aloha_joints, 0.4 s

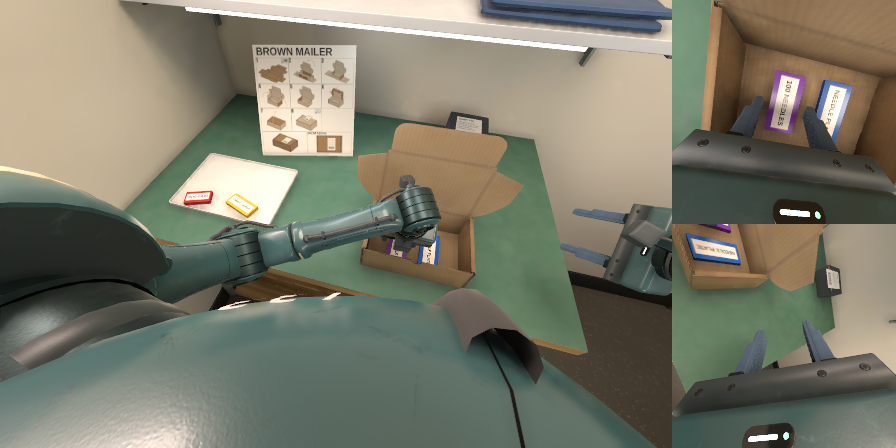R joints 62 74 -77 118 62 -33 -54, 502 -236 197, 63 43 -64, 67 10 73, 51. L joints 35 10 -56 93 15 -96 63, 474 36 42, 35 6 -93, 15 -99 -1, 57. Torso joints 450. Base. Head 24 53. Camera 97 30 569, 54 24 -80, 41 -91 0
[0.606, 0.178, -0.971, 1.627, 0.270, -1.670, 1.100, 0.52, 1.077, 1.285, -1.336, 2.063, 1.081, -0.569, -0.935, 0.46, 0.450, 0.000, 0.000, 0.000, 0.421, 0.932]

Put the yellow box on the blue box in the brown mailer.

[0.645, 0.268, -0.866, 1.852, 0.370, -1.855, 1.035, 0.69, 1.077, 1.284, -1.336, 2.064, 1.079, -0.571, -0.933, 0.46, 0.450, 0.000, 0.000, 0.000, 0.421, 0.932]
